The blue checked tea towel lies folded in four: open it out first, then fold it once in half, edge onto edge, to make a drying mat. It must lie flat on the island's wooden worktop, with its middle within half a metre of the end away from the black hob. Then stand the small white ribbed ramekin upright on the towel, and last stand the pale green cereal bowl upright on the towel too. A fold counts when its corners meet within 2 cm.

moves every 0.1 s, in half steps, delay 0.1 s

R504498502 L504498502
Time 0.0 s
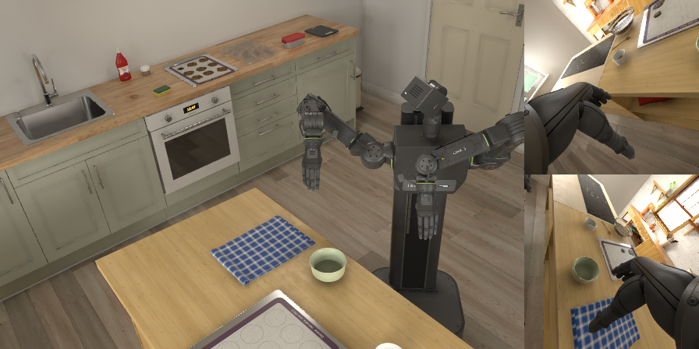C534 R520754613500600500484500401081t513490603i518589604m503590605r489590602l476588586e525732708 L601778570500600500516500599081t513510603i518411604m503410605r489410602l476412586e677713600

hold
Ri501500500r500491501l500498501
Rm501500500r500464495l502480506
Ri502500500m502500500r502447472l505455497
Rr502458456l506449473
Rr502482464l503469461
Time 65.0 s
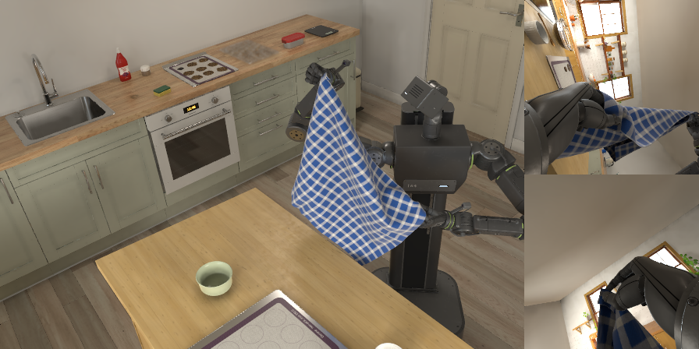C534 R528655608515485402421439498000t513533603i514546604m505538553r492536547l482535543e511738683 L597765581430442542555494584000t513465605i515456606m505462553r491464547l482465543e712801588

L503498504
hold
hold
hold
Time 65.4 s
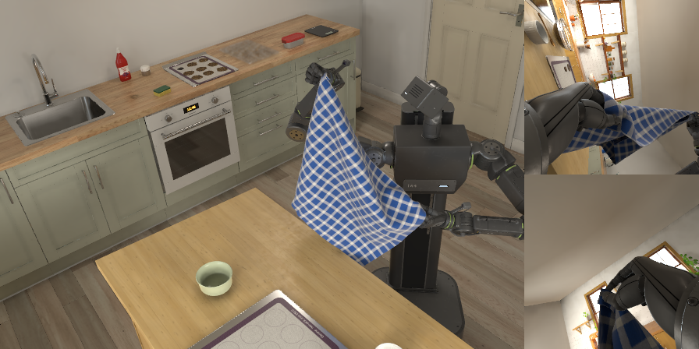C534 R529655608515485402421439498000t513533603i514546604m505538553r492536547l482535543e511738683 L597764581430442542555494584000t513465605i515456606m505462553r491464547l482465543e712801588

hold
hold
hold
hold
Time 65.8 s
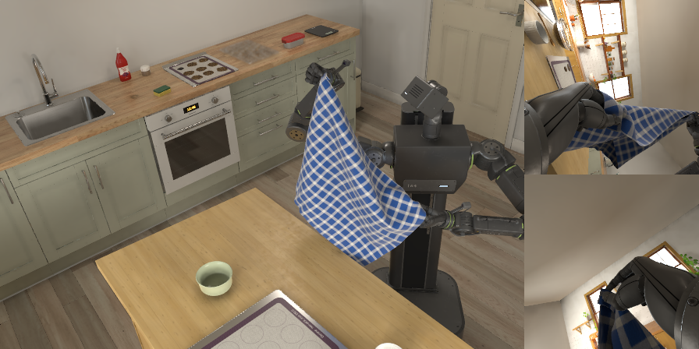C534 R529655608515485402421439498000t513533603i514546604m505538553r492536547l482535543e511738683 L597764581430442542555494584000t513465605i515456606m505462553r491464547l482465543e712801588

hold
hold
hold
hold
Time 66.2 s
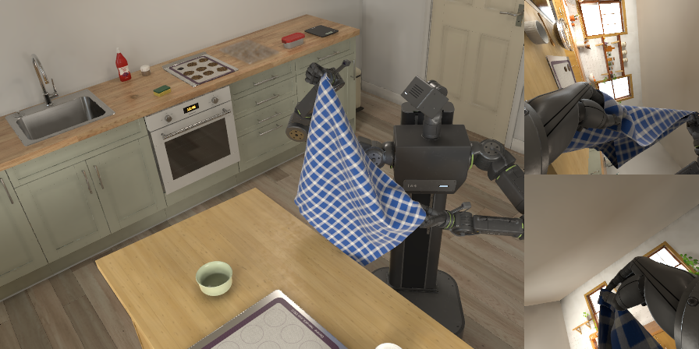C534 R529655608515485402421439498000t513533603i514546604m505538553r492536547l482535543e511738683 L597764581430442542555494584000t513465605i515456606m505462553r491464547l482465543e712801588

hold
hold
hold
hold
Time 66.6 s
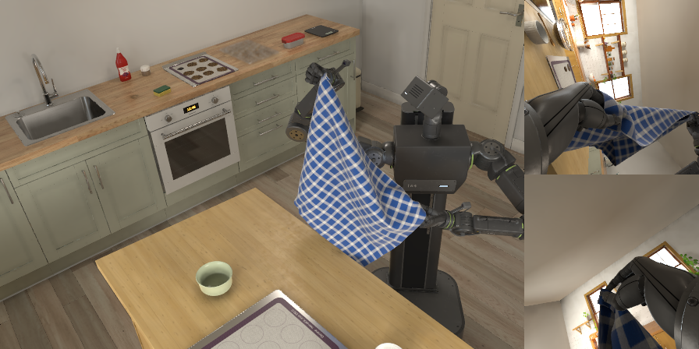C534 R529655608515485402421439498000t513533603i514546604m505538553r492536547l482535543e511738683 L597764581430442542555494584000t513465605i515456606m505462553r491464547l482465543e712801588

hold
hold
hold
hold
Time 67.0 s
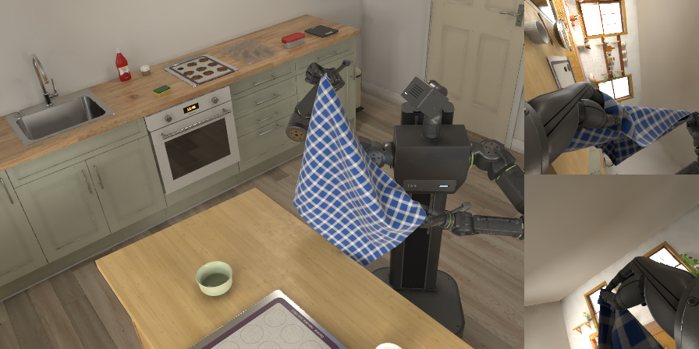C534 R529655608515485402421439498000t513533603i514546604m505538553r492536547l482535543e511738683 L597764581430442542555494584000t513465605i515456606m505462553r491464547l482465543e712801588

hold
hold
hold
hold
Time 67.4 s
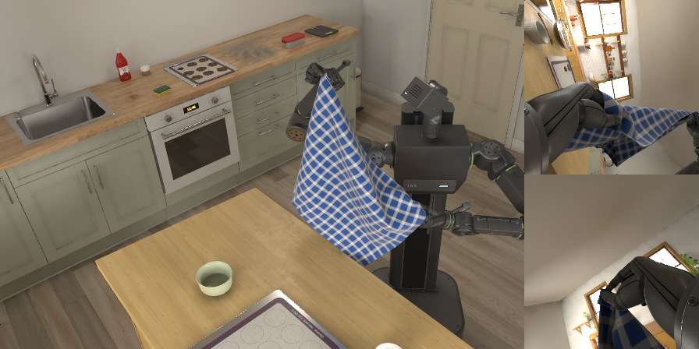C534 R529655608515485402421439498000t513533603i514546604m505538553r492536547l482535543e511738683 L597764581430442542555494584000t513465605i515456606m505462553r491464547l482465543e712801588

hold
hold
hold
hold
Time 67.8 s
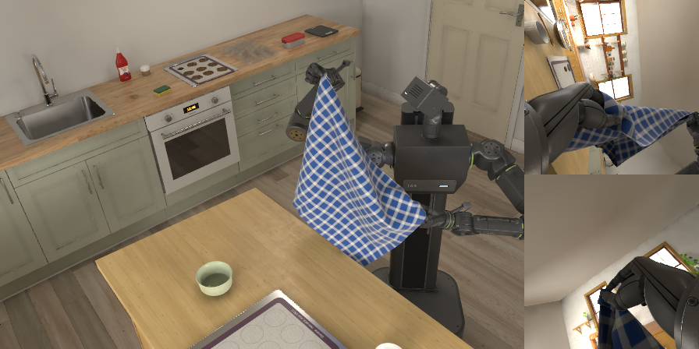C534 R529655608515485402421439498000t513533603i514546604m505538553r492536547l482535543e511738683 L597764581430442542555494584000t513465605i515456606m505462553r491464547l482465543e712801588

hold
hold
hold
hold
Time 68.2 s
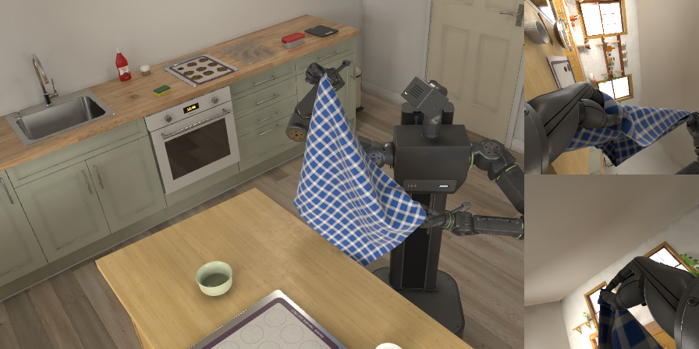C534 R529655608515485402421439498000t513533603i514546604m505538553r492536547l482535543e511738683 L597764581430442542555494584000t513465605i515456606m505462553r491464547l482465543e712801588

hold
hold
hold
hold
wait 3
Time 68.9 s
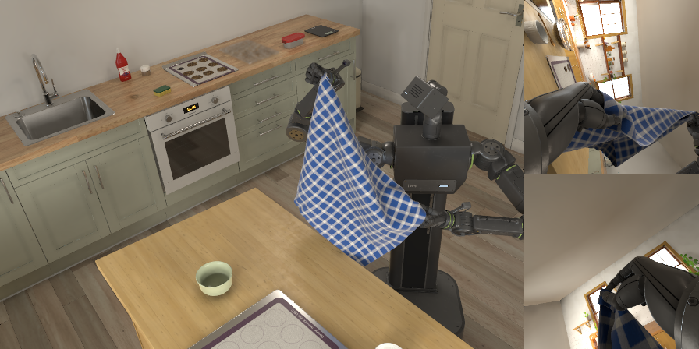C534 R529655608515485402421439498000t513533603i514546604m505538553r492536547l482535543e511738683 L597764581430442542555494584000t513465605i515456606m505462553r491464547l482465543e712801588

hold
hold
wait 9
R502500505
R495504520499500502500 L502492496500504496500
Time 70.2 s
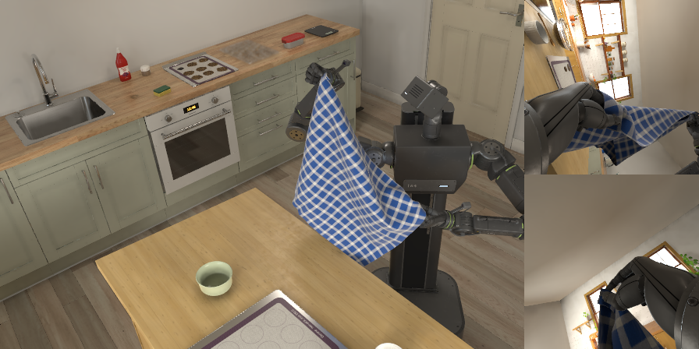C534 R529655608515485402421439498000t513533603i514546604m505538553r492536547l482535543e511738683 L597764581430442542555494584000t513465605i515456606m505462553r491464547l482465543e712801588

R486508538497500505500 L498484490503506490500
R475514559496500507500 L496472482504510484500
R465518574497500510500 L494464477506512479500
R457524590496502512500 L492458471506514474500
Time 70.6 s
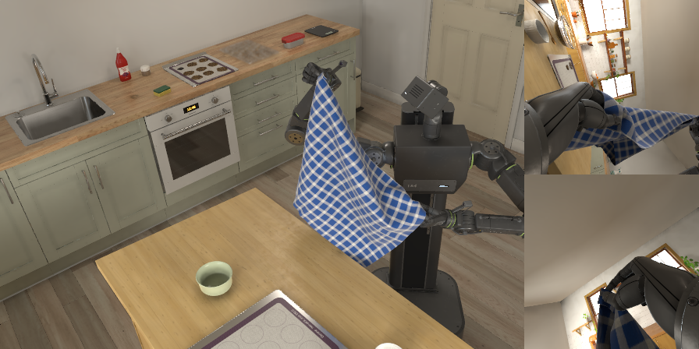C534 R526657614515484402422437498000t513533603i514546604m505538553r492536547l482535543e509742684 L597762579428445544557490582000t513465605i515456606m505462553r491464547l482465543e713798587

R450528600495502513500 L492452467508514471500
R449536606495504513500 L491448464508514471500
R451544605495504513500 L490444466507514472500
R454558600498504513500 L488440470505512476500
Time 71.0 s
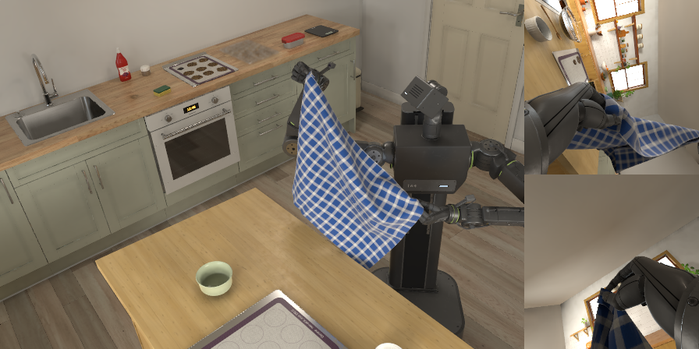C534 R517662629515482403427432501000t513533603i514546604m505538553r492536547l482535543e505755683 L594756574424455547561478576000t513465605i515456606m505462553r491464547l482465543e714785583

R457568595499506511500 L487438473503510477500
R462580588501506507500 L485438477501506480500
R464588585500508504500 L483438480499504484500
R468594580501508503500 L482436482498502486500
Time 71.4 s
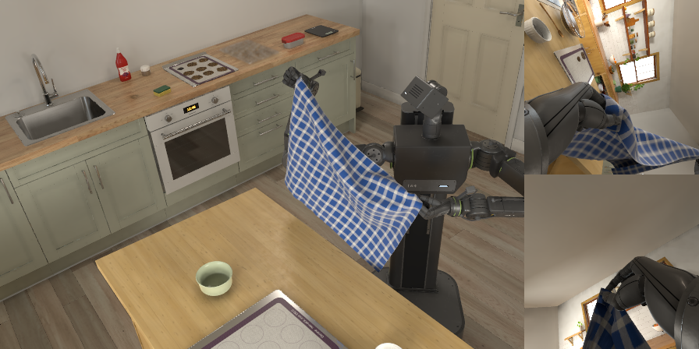C534 R510673644513482402431428504000t513533603i514546604m505538553r492536547l482535543e503769678 L592747569422463551562469572000t513465605i515456606m505462553r491464547l482465543e712774581

R469598579503508504500e505580467 L481436484500502487500
R469600579503508504500e511580488 L481436484499502488500
R469600579503508504500e516582508 L481436484499502488500
R469602579504508504500e521586524 L479436483497502487500
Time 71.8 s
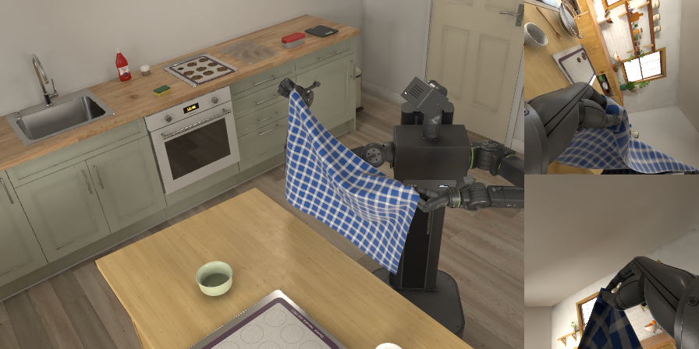C534 R505688656509483402432427507000t513533603i514546604m505538553r492536547l482535543e504782672 L588737566420469552560465572000t513465605i515456606m505462553r491464547l482465543e708764579

R473602576505508503500e528588539 L479438483497500487500
R478604570510506503500e535590551 L479442485497500487500
R484602563513504502500e542588559 L480448486497500487500
R491596554514502503500e545580561 L482456487499500488500
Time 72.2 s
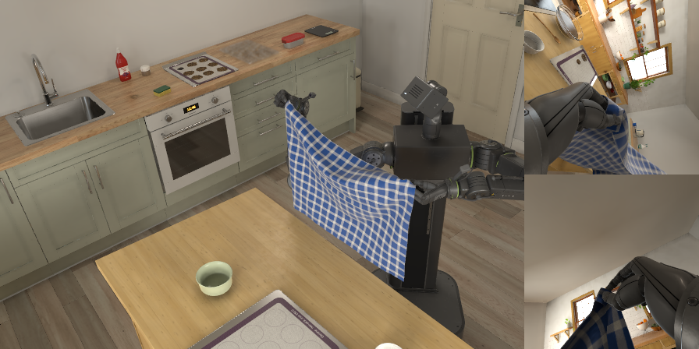C534 R500705667505486401433426507000t513533603i514546604m505538553r492536547l482535543e508795676 L584728563419476553558461571000t513465605i515456606m505462553r491464547l482465543e702756579

R497584546515502501500e545570556 L486464488498500490500
R501568534513500500500e542554550 L489474490497500492500
R503552524511498501500e536540540 L492480494
R504534515508498502500 L497488496499500497500
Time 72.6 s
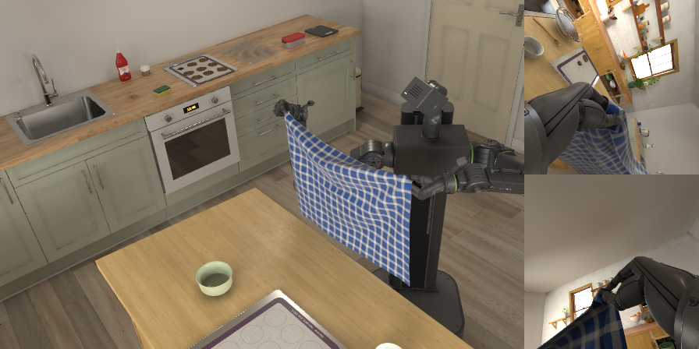C534 R499719673504493400434425502000t513533603i514546604m505538553r492536547l482535543e515807685 L582723561418481554557459572000t513465605i515456606m505462553r491464547l482465543e697750579

hold
hold
R504500502 L502498501
hold
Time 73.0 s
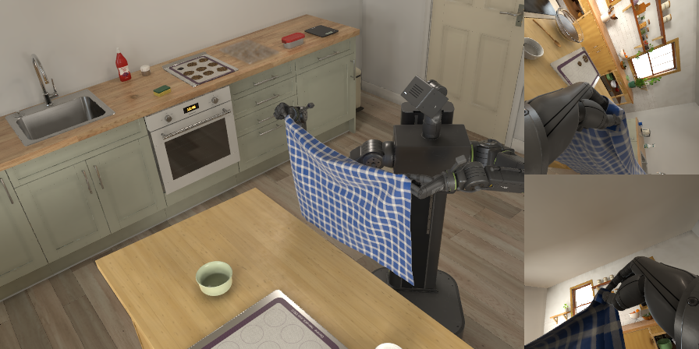C534 R499722674505496400434425500000t514533603i514546604m505538553r492536547l482535543e518810688 L581722561418482554556459572000t513465605i515456606m505462553r491464547l482465543e696749579

hold
hold
hold
hold
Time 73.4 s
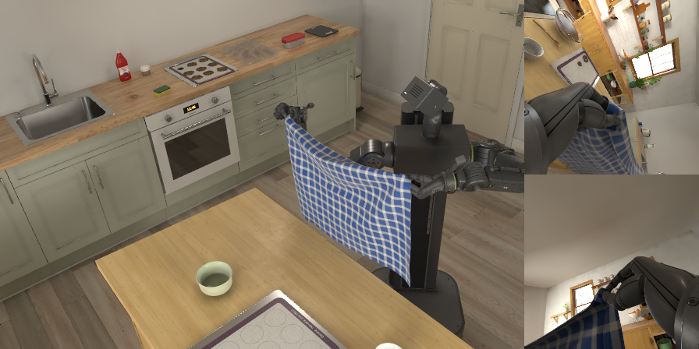C534 R499722674505496400434425500000t514533603i514546604m505538553r492536547l482535543e518810688 L581722561418482554556459572000t513465605i515456606m505462553r491464547l482465543e696749579

hold
hold
hold
hold
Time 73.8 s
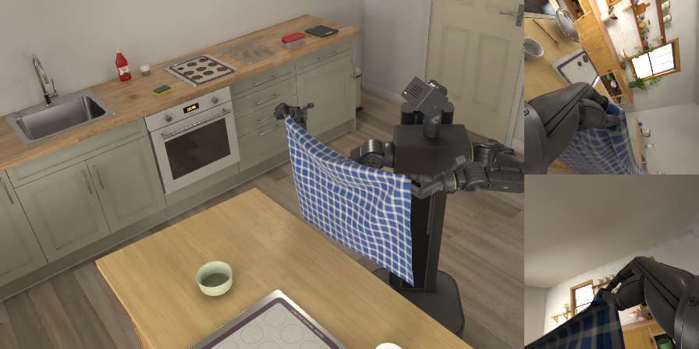C534 R499722674505496400434425500000t514533603i514546604m505538553r492536547l482535543e518810688 L581722561418482554556459572000t513465605i515456606m505462553r491464547l482465543e696749579

hold
hold
hold
hold
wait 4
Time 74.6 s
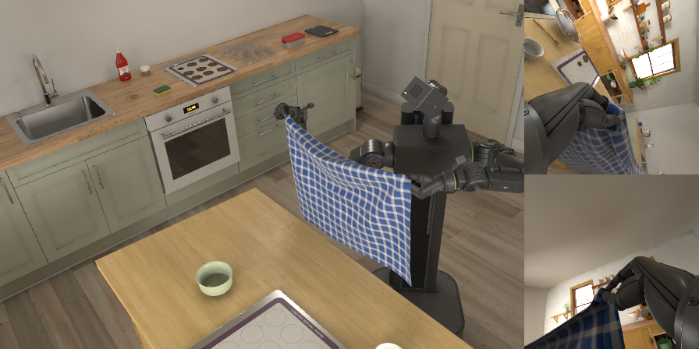C534 R499722674505496400434425500000t514533603i514546604m505538553r492536547l482535543e518810688 L581722561418482554556459572000t513465605i515456606m505462553r491464547l482465543e696749579

hold
hold
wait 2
R496490498502504505500e500496509 L500494500500498500500
R490482493506508510500e499492515 L496488498503496499500
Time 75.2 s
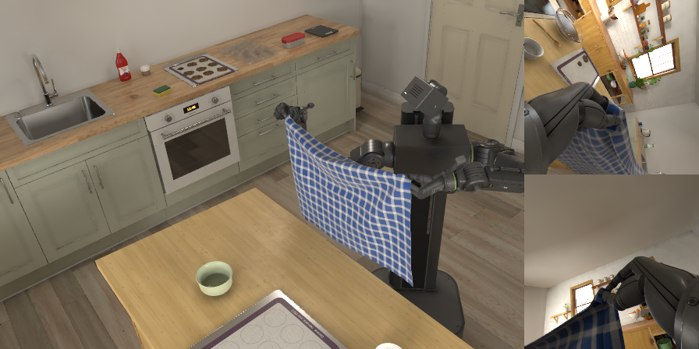C534 R499722674505496400434425500000t514533603i514546604m505538553r492536547l482535543e518810688 L581722561418482554556459572000t513465605i515456606m505462553r491464547l482465543e696749579

R486474488508514515500e500486527 L494482495504494497500
R481468484510516521500e500484531 L492478494504492497500
R477464479510520525500 L488474492505490498500
R471460474512522529500 L485472490505490498500
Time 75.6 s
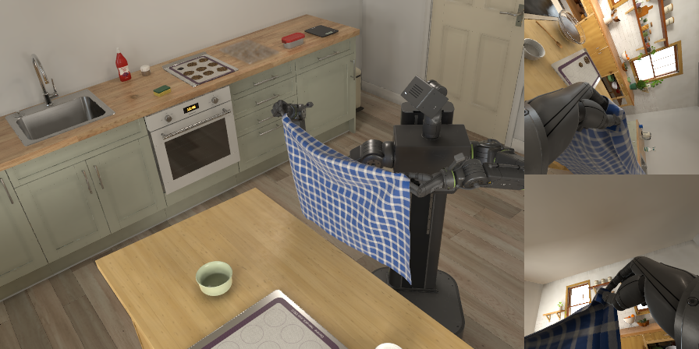C534 R496718672498501400441420500000t514533603i514546604m505538553r492536547l482535543e517808692 L579719560416482551553457573000t513465605i515456606m505462553r491464547l482465543e695746579

R462460465515522532500 L480472486505488498500
R453460456519524534500 L477474484508488497500
R444466447520522535500 L474478480507486499500
R438470440520522535500 L470480480507486499500
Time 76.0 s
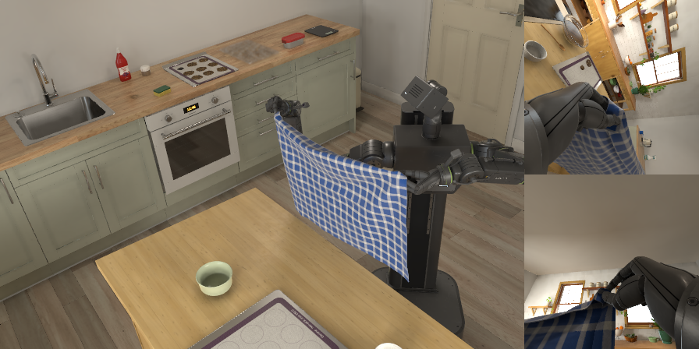C534 R489713666486508401455411499000t514533603i514546604m505538553r492536547l482535543e515803693 L576716557413481545549453574000t513465605i515456606m505462553r491464547l482465543e691741581

R432478434523520534500 L469486478506486501500
R425484426523518534500 L465490476505486503500
R419492421524516532500 L464496473504486504500
R415496415524514532500 L463500472504486504500
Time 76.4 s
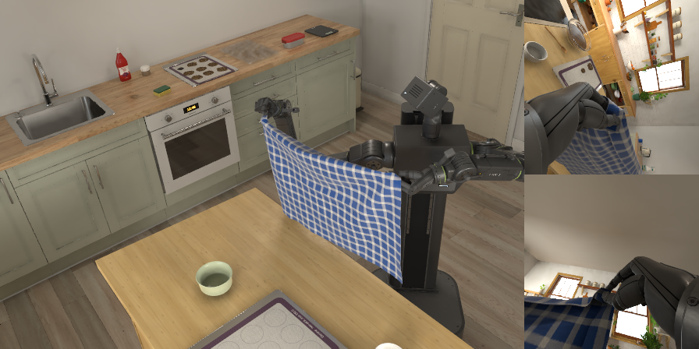C534 R477710656474516405472404491000t514533603i514546604m505538553r492536547l482535543e512797692 L570714553410479538543451576000t513465605i515456606m505462553r491464547l482465543e686737582

R413500411527514531500 L463502472504486504500
R411502410527514531500e482452491 L461502471504484504500
R409502409527514531500 L461504471504484504500
R409502409527514531500 L460504473504484504500
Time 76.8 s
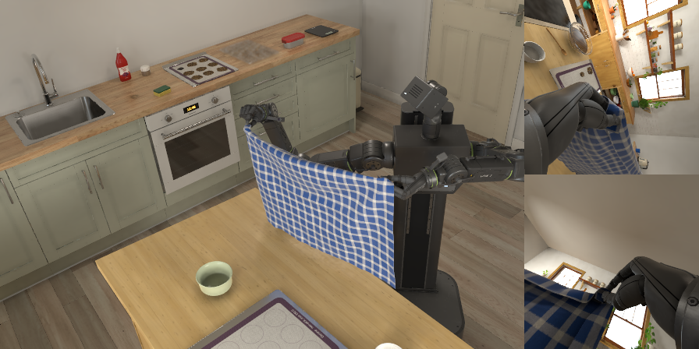C534 R462710641464525410488403478000t514533603i514546604m505538553r492536547l482535543e509790689 L563714548408476531539450578000t513465605i515456606m505462553r491464547l482465543e679736583

R409502409527514531500 L460504473504486504500
R410502408527514531500 L461502471504486506500
R412504408527514531500 L463504472504486506500
R414502412525514530500 L463502472504486506500
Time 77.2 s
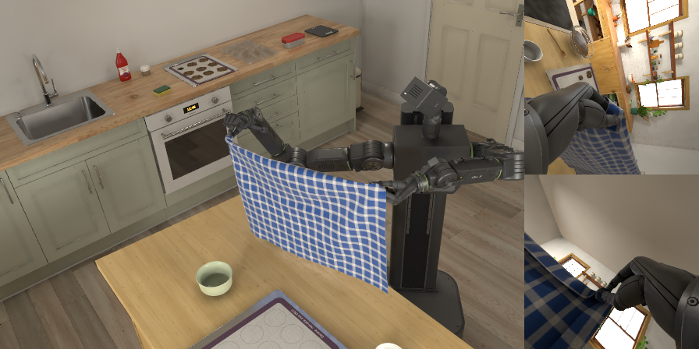C534 R447711627453530417502406465000t514533603i514546604m505538553r492536547l482535543e506781686 L556715543406473523534449579000t513465605i515456606m505462553r491464547l482465543e671735585

R420502419523512530500 L465502476504486504500
R427500427522512527500 L469502478504488504500
R437500439520512523500 L473502482503488504500
R447500446517510520500 L479502485503490504500
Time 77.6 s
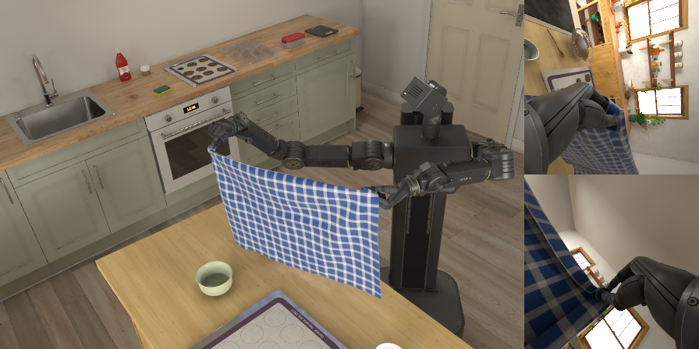C534 R433712614444533424514413452000t514533603i514546604m505538553r492536547l482535543e504768680 L550715538406471516530448580000t512465605i515456606m505462553r491464547l482465543e663735586

R458498459512508515500 L484500487
R469498469510506512500 L489500490502494501500
R483498480 L494500495502496501500
hold
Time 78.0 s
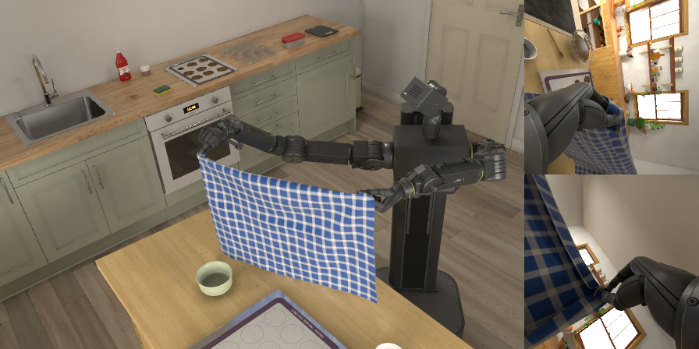C534 R426712607438533429519418445000t514533603i514546604m505538553r492536547l482535543e504758674 L547716535406469512527448581000t512465605i515456606m505462553r491464547l482465543e657736588

hold
R504496502
hold
hold
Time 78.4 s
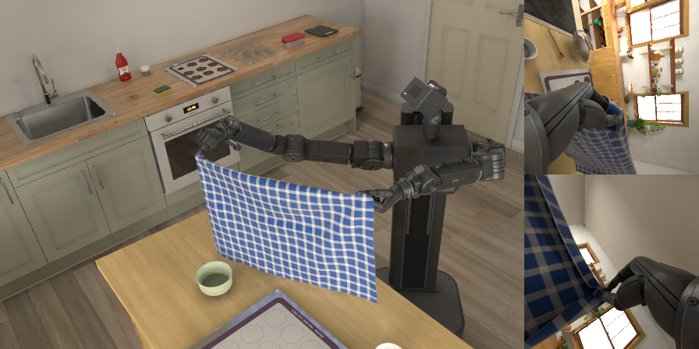C534 R425712606437533430519419445000t514533603i514546604m505538553r492536547l482535543e504756672 L547716535406469511527447581000t512465605i515456606m505462553r491464547l482465543e656736588

hold
hold
hold
L504498504
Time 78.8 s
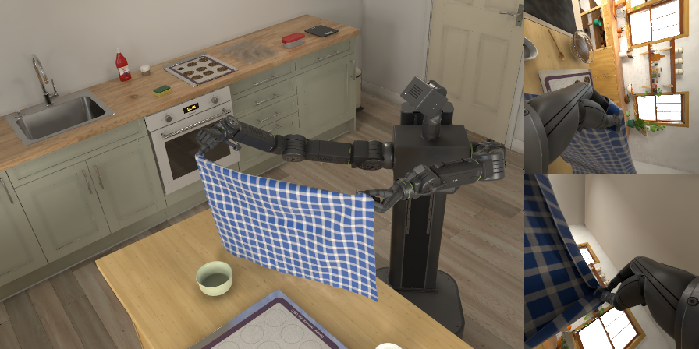C534 R425712606437533430519419445000t514533603i514546604m505538553r492536547l482535543e504755672 L547716535406469511527447581000t512465605i515456606m505462553r491464547l482465543e656736588

hold
hold
hold
hold
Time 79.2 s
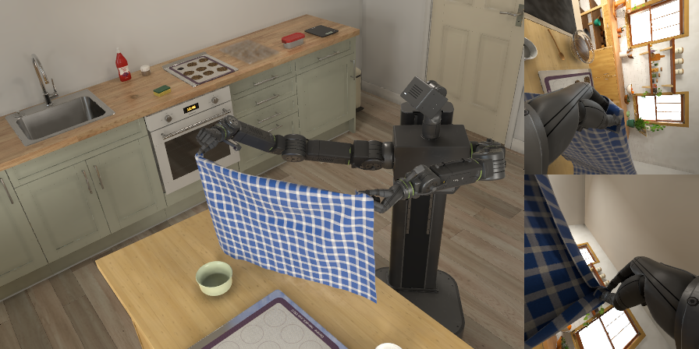C534 R425712606437533430519419445000t514533603i514546604m505538553r492536547l482535543e504755672 L547716535406469511527447581000t512465605i515456606m505462553r491464547l482465543e656736588

hold
hold
hold
hold
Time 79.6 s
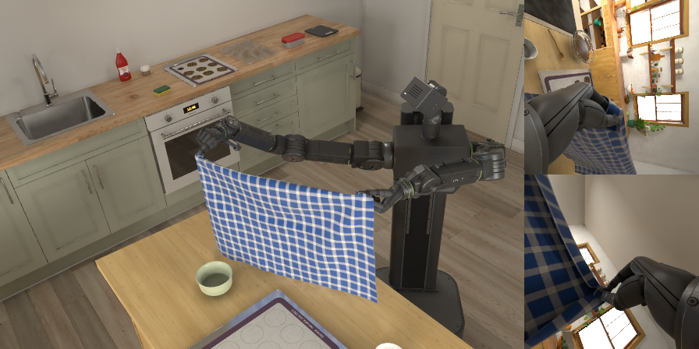C534 R425712606437533430519419445000t514533603i514546604m505538553r492536547l482535543e504755672 L547716535406469511527447581000t512465605i515456606m505462553r491464547l482465543e656736588

hold
hold
hold
hold
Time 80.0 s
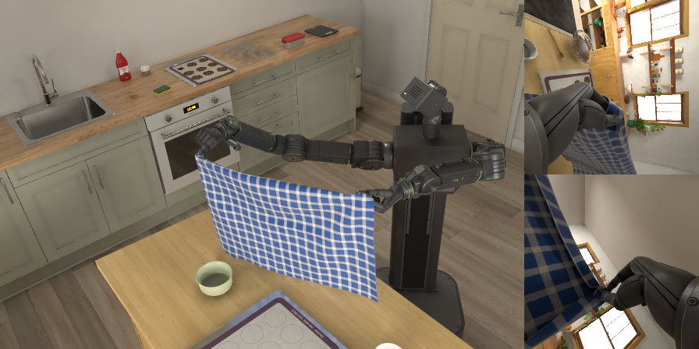C534 R425712606437533430519419445000t514533603i514546604m505538553r492536547l482535543e504755672 L547716535406469511527447581000t512465605i515456606m505462553r491464547l482465543e656736588

hold
hold
hold
hold
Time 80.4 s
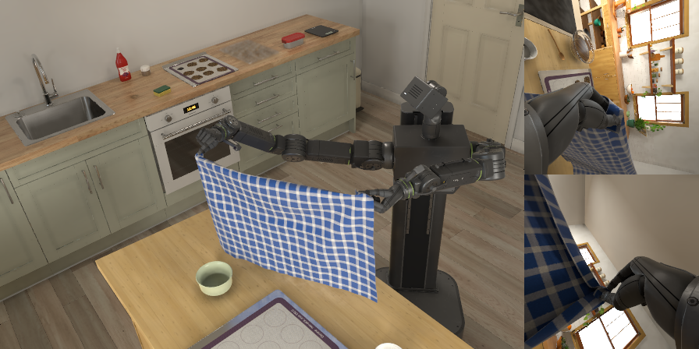C534 R425712606437533430519419445000t514533603i514546604m505538553r492536547l482535543e504755672 L547716535406469511527447581000t512465605i515456606m505462553r491464547l482465543e656736588

hold
hold
hold
hold
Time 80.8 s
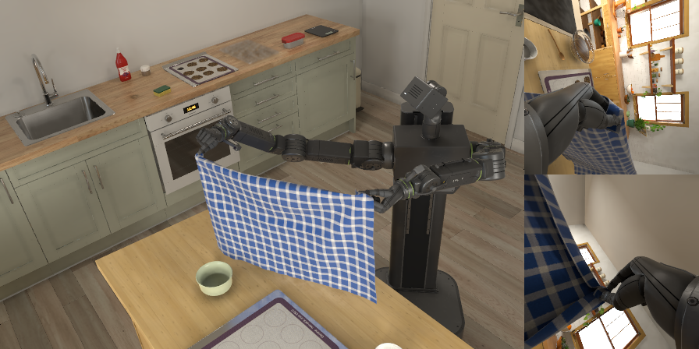C534 R425712606437533430519419445000t514533603i514546604m505538553r492536547l482535543e504755672 L547716535406469511527447581000t512465605i515456606m505462553r491464547l482465543e656736588

hold
hold
hold
hold
hold
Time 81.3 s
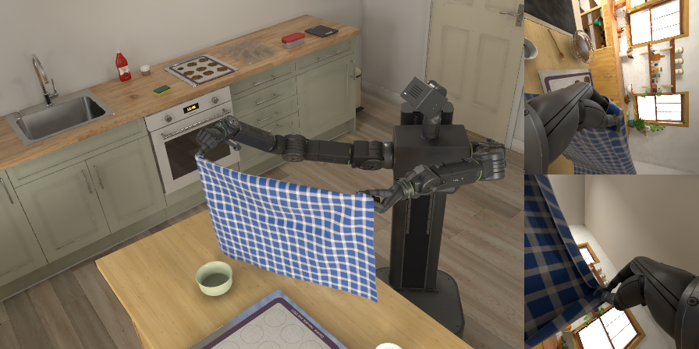C534 R425712606437533430519419445000t514533603i514546604m505538553r492536547l482535543e504755672 L547716535406469511527447581000t512465605i515456606m505462553r491464547l482465543e656736588

hold
hold
hold
hold
R504504504501496503500 L504510504
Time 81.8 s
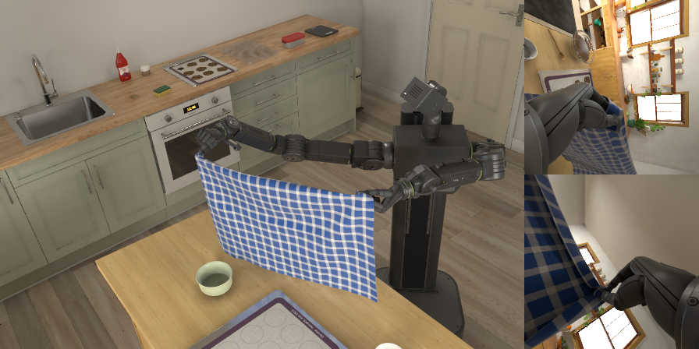C534 R425712606437533430519419445000t514533603i514546604m505538553r492536547l482535543e504755672 L547716535406469511527447581000t512465605i515456606m505462553r491464547l482465543e656736588

R504510504502494505500 L506524505501500498500
R504518506503490508500 L506540505499498497500
R505524507504486509500 L507552508500498496500
R509530513504484509500 L509564513500498496500
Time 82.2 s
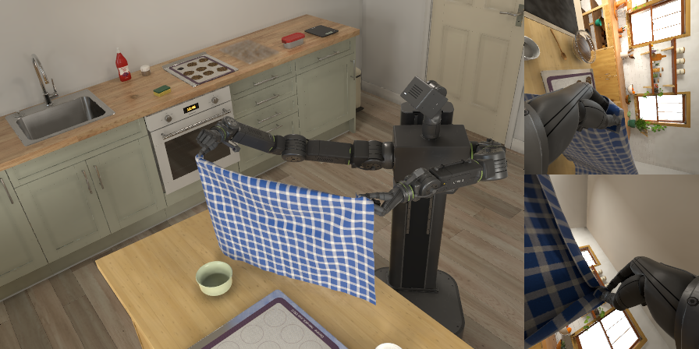C534 R425714606439533428523420444000t514533603i514546604m505538553r492536547l482535543e504755672 L547720535405470511526447581000t512465605i515456606m505462553r491464547l482465543e657736588

R513540522504484509500 L512572522501498494500
R521554533504488509500 L518580536500500496500
R528566546504490506500 L527588545500500496500
R536578558504494504500 L537592555500502496500e512440538
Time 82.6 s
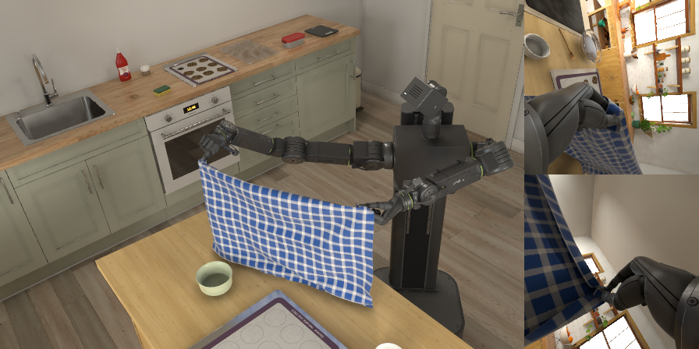C534 R427721609443531424531423444000t514533603i514546604m505538553r492536547l482535543e504758674 L548731539405472510524447581000t512465605i515456606m505462553r491464547l482465543e660730590

R542586568505496503500e509610567 L546594559501506494500e528464516
R548592574508496502500 L551592564500512491500e548492489
R551592577513498502500 L551590568499518488500e557510475
R552592580517498502500 L548586574498524486500
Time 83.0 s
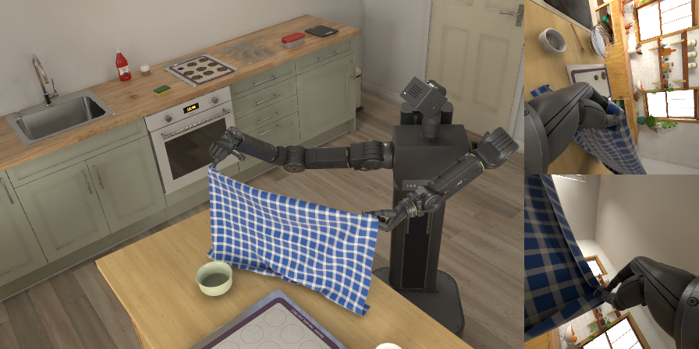C534 R432735619444533424534425443000t514533603i514546604m505538553r492536547l482535543e504775684 L554746548404475514526446580000t512465605i515456606m505462553r491464547l482465543e664722594

R549594581519498503500 L546582577499528484500
R548594582520498501500 L545580579500532482500
R549594581520498501500 L545580579498534481500
R549592581521498502500e546564555 L546580577497532483500
